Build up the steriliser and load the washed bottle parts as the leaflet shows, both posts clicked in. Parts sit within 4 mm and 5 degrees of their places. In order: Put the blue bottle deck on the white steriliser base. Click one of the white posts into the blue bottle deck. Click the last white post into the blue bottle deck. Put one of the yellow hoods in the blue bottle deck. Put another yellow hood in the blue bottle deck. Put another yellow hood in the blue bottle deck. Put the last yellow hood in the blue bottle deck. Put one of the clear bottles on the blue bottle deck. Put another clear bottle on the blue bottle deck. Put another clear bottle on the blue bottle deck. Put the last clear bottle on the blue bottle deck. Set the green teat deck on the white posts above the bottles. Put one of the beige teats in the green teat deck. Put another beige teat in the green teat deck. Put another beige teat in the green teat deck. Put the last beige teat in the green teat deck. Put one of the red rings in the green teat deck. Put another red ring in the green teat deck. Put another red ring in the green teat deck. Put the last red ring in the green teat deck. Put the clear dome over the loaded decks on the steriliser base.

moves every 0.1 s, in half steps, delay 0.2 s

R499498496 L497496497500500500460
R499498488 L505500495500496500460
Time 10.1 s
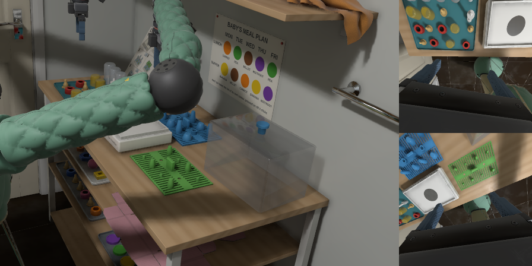C525 R479619608500600500531500405110e491584484 L394621705500600500531500405110e269585709

R502500473 L517508494500492500460
R506502447 L537518489500484500460
R511506417 L558530484500474500460
R513506398e498520412 L574538481502466500475
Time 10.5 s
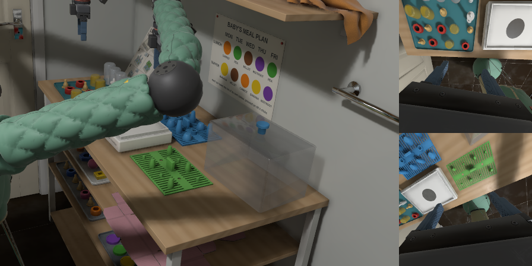C525 R480619605500600500531500405110e491584482 L397622705500600499535499406067e271584709

R513508388e492520403 L579542479502462500500
R511506389e489524402 L579542479500462498500
R511508391e488530404 L578542482500462498500
R512508394e484530407 L578542484500462498500
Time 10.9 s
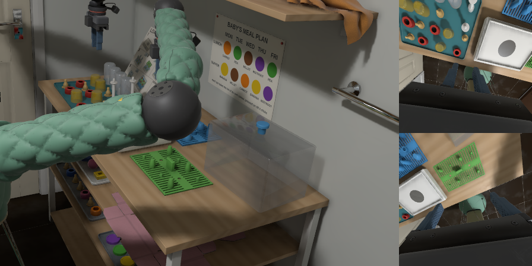C525 R483622580500600500531500405110e490590456 L415633700499600500560500420034e289572711

R513508398500500500500e481532410 L582542483501460498500
R509506418e482526432 L582542481501460498500
R505502443 L582542481500462498500
R501500471 L580542481500462498500e615458481
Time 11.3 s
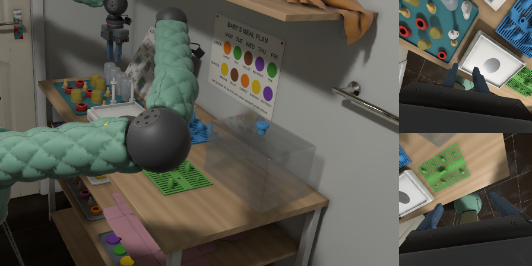C525 R486624560500600501531501405110e485595436 L433643697499600500581501441034e310560709

L580544483500462498500e615468483
L580542481501462498500e612498503
L582542481501460498500e606528522
L580540481500462498500e604534521
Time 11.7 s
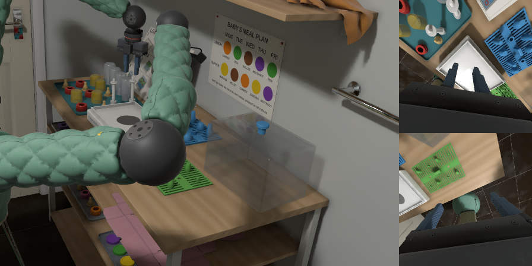C525 R487624556500600500531500405110e484596433 L448651694499600500593501463034e327554706

L582542481500462498500e605538519
L580540481501462498500e601544518
L582542481501460498500e604546513
L582542481500460498500e603548509
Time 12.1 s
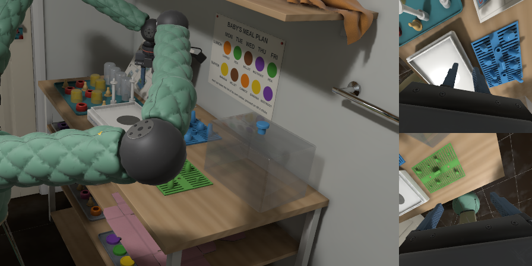C525 R487624556500600500531500405110e484596433 L466661690499600500600501490034e347560709

L582542481500462498500e601552509
L582542481501462498500e600546499
L582542481501460498500e601550495
L580540481500462498500e596548490
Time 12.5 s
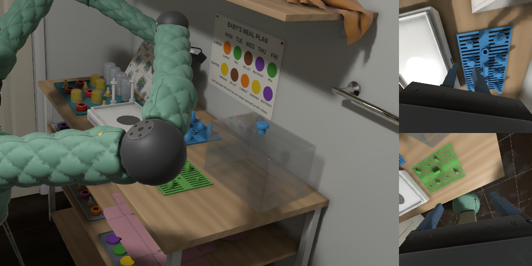C525 R487624556500600500531500405110e484596433 L486672686499600500597501523034e371571712

L574536483500466498500e595532476
L560528484501472498500e580518471
R497496497 L538516489501480498500
L519506493
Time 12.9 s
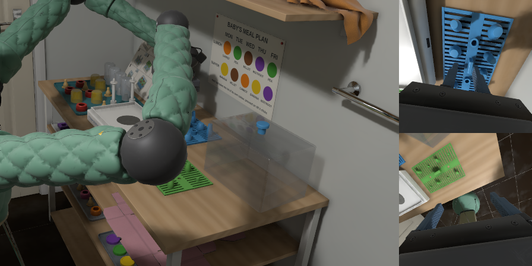C525 R487624556500600500531500405110e484596433 L502681683499600500588501547034e387577708

L506500499
hold
hold
L498496499500498500500
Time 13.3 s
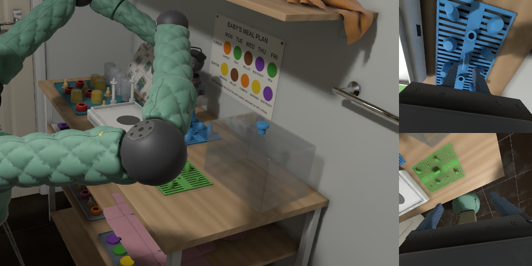C525 R487624556500600500531500405110e484596433 L505683682500600500586500550034e390577707

hold
hold
R497496497
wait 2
L500498500
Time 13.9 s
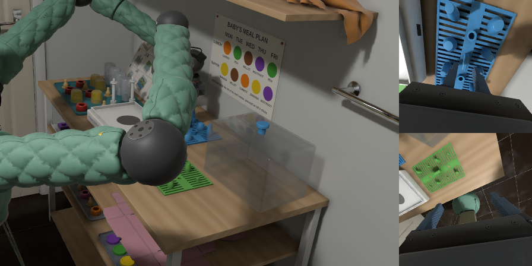C525 R487624556500600500531500405110e484596433 L505683682500600500586500551034e390577707

L498508500
L498520500
L498530500
R498496499 L498536499
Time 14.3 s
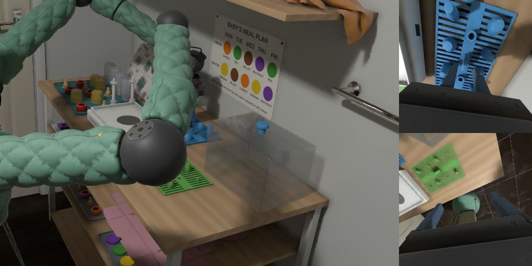C525 R487624556500600500531500405110e484596433 L505685682500600500586500551034e391578707

L498538499
L498534499
L498522499
R498498499 L498510499
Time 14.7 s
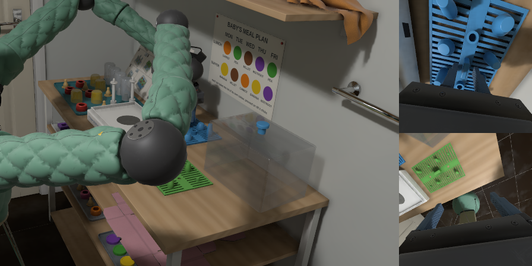C525 R487624556500600500531500405110e484596433 L505693683500600500586500551034e393581707

hold
hold
L500496498500500500466
hold
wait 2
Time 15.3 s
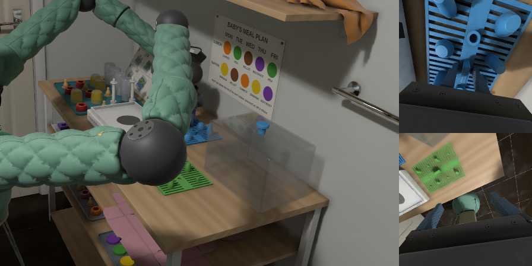C525 R487624556500600500531500405110e484596433 L505695682500600500586500551034e394582707

hold
hold
hold
hold
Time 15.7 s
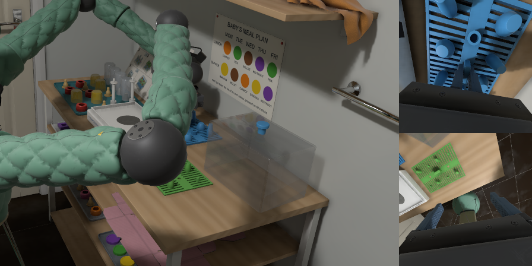C525 R487624556500600500531500405110e484596433 L505695682500600500586500551011e394582707

L498494499
L498486499
L498470499
L493446497
L486426495
L473414490
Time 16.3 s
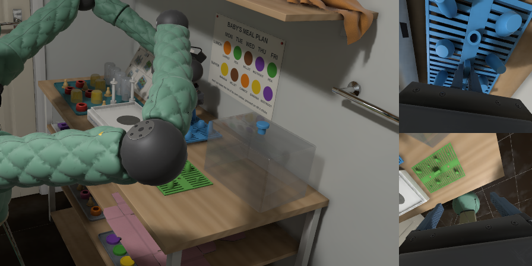C525 R487624556500600500531500405110e484596433 L504690682500600500586500551012e392580707

L458420485
L439442477
L424464473500498500500e452488513
L411484470e447494519
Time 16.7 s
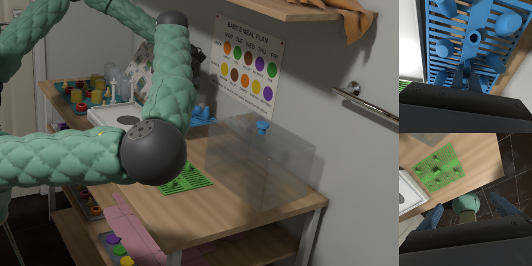C525 R486624556500600500531500405110e484596433 L496674679500600500586500551012e381572708

L402498467e447496519
L402506466e451498518
L402508466500498502500e448500516
L404508465e450504516
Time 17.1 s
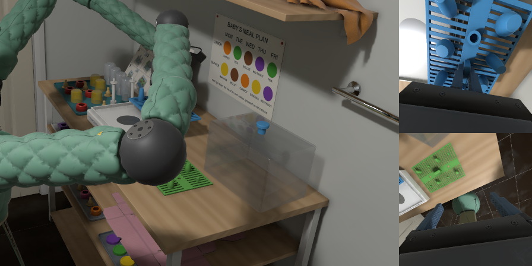C525 R487624556500600500531500405110e484596433 L476674672501600500586499552012e365569712

L404508465500498500500
L413508469
L426508474
L453506482
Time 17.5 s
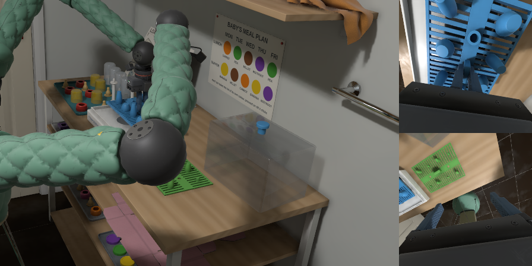C525 R486624556500600500531500405110e484596433 L456676666501600500585499553012e351570716

L473504488
L488500494
L495496497
hold
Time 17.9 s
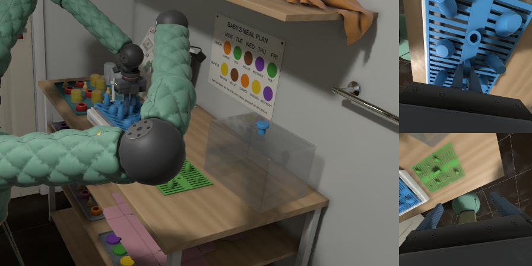C525 R487624556500600500531500405110e484596433 L449678663500600500585500553012e347570717

hold
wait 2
L499494496
hold
L497494497
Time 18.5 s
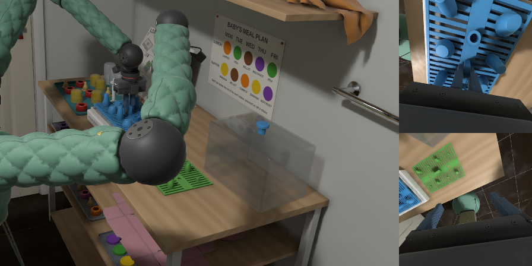C525 R487624556500600500531500405110e484596433 L449678663500600500585500553012e347570717

hold
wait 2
L500498498
L500502498
L500506498500498502500
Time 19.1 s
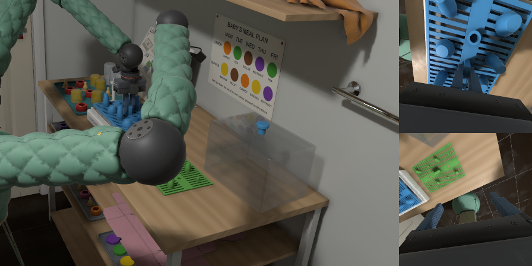C525 R487624556500600500531500405110e484596433 L449678663500600500585500553012e347570717

L499508496
L499506496
L498506499
L498506499
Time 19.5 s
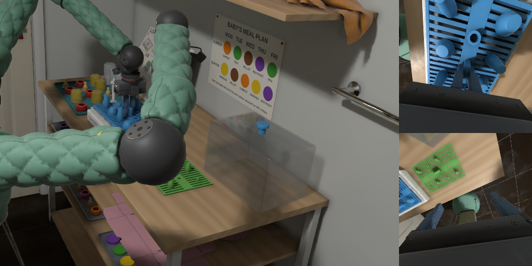C525 R487624556500600500531500405110e484596433 L449680663499600500584500554012e349570717

L498508499
L500508498
L500504498
L498500499
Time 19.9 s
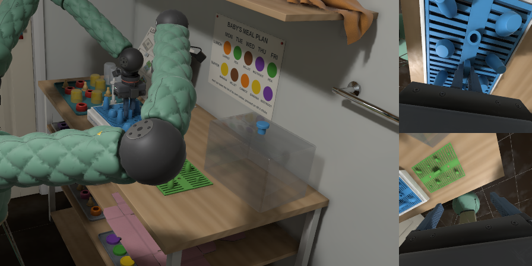C525 R486624556500600500531500405110e484596433 L449682663499600500584500554012e350571717

hold
hold
L500496498500500500500
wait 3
L498498499500500500522
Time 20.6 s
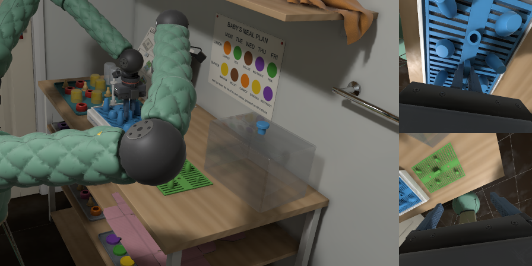C525 R487624556500600500531500405110e484596433 L449683663500600500584500554012e350571717

hold
hold
hold
hold
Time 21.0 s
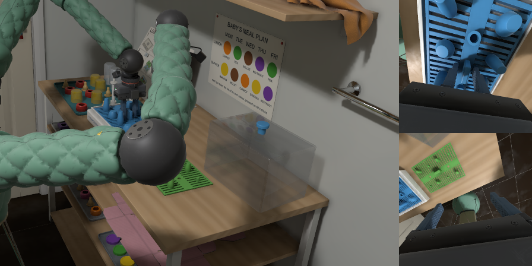C525 R487624556500600500531500405110e484596433 L449683663500600500584500554034e350571717

L497486497
L497472497502500500500
L496446501502502500500
L497422503500504500495
L493422512500512500500
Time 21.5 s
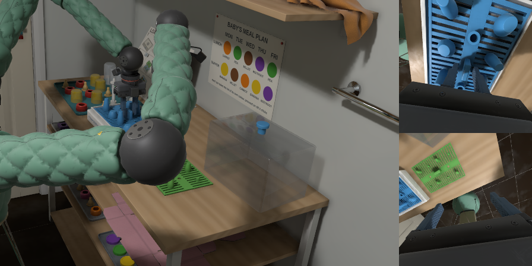C525 R487624556500600500531500405110e484596433 L449677663500600501585500553034e347569716

L487438524500522500500
L484458537500530500500e468530522
L481476543500536500500e471540525
L479490544500538502500e473542525
